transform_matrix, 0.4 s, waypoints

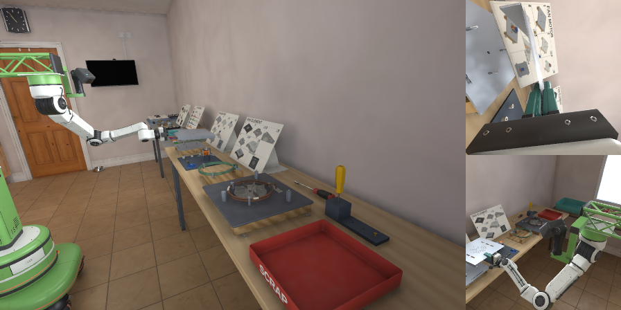R 997 127 174, 100 0 0, 0 0 100, 7. Base. Camera 761 -1562 479, 35 89 -29, 92 -38 -5
matrix: 0.000 0.002 1.000 0.997 1.000 -0.005 0.000 0.127 0.005 1.000 -0.002 0.174; gripper: 0.007
base: 0.000 0.000 0.000

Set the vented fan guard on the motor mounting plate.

matrix: 0.000 -0.017 1.000 0.997 1.000 -0.001 0.000 0.126 0.001 1.000 0.017 0.176; gripper: 0.000
base: -0.001 0.053 -0.002
